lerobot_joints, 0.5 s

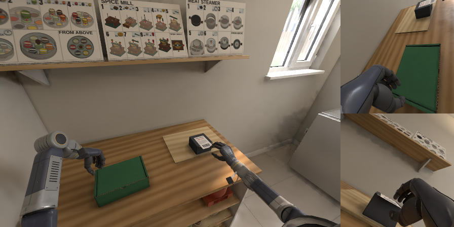R joints 81 52 -96 52 18 44 43, 591 -474 91, 85 18 -49, 50 1 87, 26, tips 15 26 125, 21 67 125, 4 67 125, -12 68 122, -28 70 109. L joints 5 57 -4 59 27 -95 -33, 625 153 149, -17 1 -98, -75 65 14, 25, tips 15 -27 124, 21 -67 125, 4 -67 125, -12 -67 122, -28 -69 109. Torso joints 644. Base. Camera 120 -32 673, 83 -29 -48, -33 -94 0
{"right_j1.pos": 81.3, "right_j2.pos": 52.0, "right_j3.pos": -96.5, "right_j4.pos": 51.9, "right_j5.pos": 18.0, "right_j6.pos": 44.0, "right_j7.pos": 42.6, "right_grip.pos": 27, "right_thumb_x.pos": 15.1, "right_thumb_y.pos": 26.4, "right_thumb_z.pos": 124.7, "right_index_x.pos": 20.9, "right_index_y.pos": 67.0, "right_index_z.pos": 125.1, "right_middle_x.pos": 4.3, "right_middle_y.pos": 67.5, "right_middle_z.pos": 125.2, "right_ring_x.pos": -12.5, "right_ring_y.pos": 67.8, "right_ring_z.pos": 121.8, "right_little_x.pos": -27.6, "right_little_y.pos": 70.1, "right_little_z.pos": 109.4, "left_j1.pos": 5.1, "left_j2.pos": 56.6, "left_j3.pos": -4.2, "left_j4.pos": 58.7, "left_j5.pos": 26.8, "left_j6.pos": -95.2, "left_j7.pos": -33.4, "left_grip.pos": 27, "left_thumb_x.pos": 15.2, "left_thumb_y.pos": -26.5, "left_thumb_z.pos": 124.1, "left_index_x.pos": 21.0, "left_index_y.pos": -67.1, "left_index_z.pos": 125.3, "left_middle_x.pos": 3.9, "left_middle_y.pos": -66.9, "left_middle_z.pos": 125.3, "left_ring_x.pos": -12.3, "left_ring_y.pos": -67.2, "left_ring_z.pos": 121.7, "left_little_x.pos": -27.6, "left_little_y.pos": -69.2, "left_little_z.pos": 109.3, "t1.pos": 644.2, "forward.pos": 0.0, "left.pos": 0.0, "turn_left.pos": 0.0}

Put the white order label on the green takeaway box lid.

{"right_j1.pos": 76.3, "right_j2.pos": 52.1, "right_j3.pos": -94.0, "right_j4.pos": 48.1, "right_j5.pos": 18.9, "right_j6.pos": 44.0, "right_j7.pos": 42.4, "right_grip.pos": 27, "right_thumb_x.pos": 15.2, "right_thumb_y.pos": 27.0, "right_thumb_z.pos": 123.9, "right_index_x.pos": 20.9, "right_index_y.pos": 67.7, "right_index_z.pos": 124.8, "right_middle_x.pos": 4.3, "right_middle_y.pos": 67.9, "right_middle_z.pos": 125.3, "right_ring_x.pos": -12.3, "right_ring_y.pos": 67.5, "right_ring_z.pos": 121.8, "right_little_x.pos": -27.7, "right_little_y.pos": 69.7, "right_little_z.pos": 109.4, "left_j1.pos": 5.1, "left_j2.pos": 56.6, "left_j3.pos": -4.2, "left_j4.pos": 58.6, "left_j5.pos": 26.8, "left_j6.pos": -95.2, "left_j7.pos": -33.4, "left_grip.pos": 26, "left_thumb_x.pos": 15.3, "left_thumb_y.pos": -26.0, "left_thumb_z.pos": 124.1, "left_index_x.pos": 20.9, "left_index_y.pos": -67.7, "left_index_z.pos": 125.3, "left_middle_x.pos": 3.8, "left_middle_y.pos": -67.1, "left_middle_z.pos": 126.0, "left_ring_x.pos": -12.3, "left_ring_y.pos": -67.7, "left_ring_z.pos": 121.8, "left_little_x.pos": -27.5, "left_little_y.pos": -69.0, "left_little_z.pos": 109.3, "t1.pos": 644.2, "forward.pos": 0.0, "left.pos": -0.1, "turn_left.pos": 0.0}
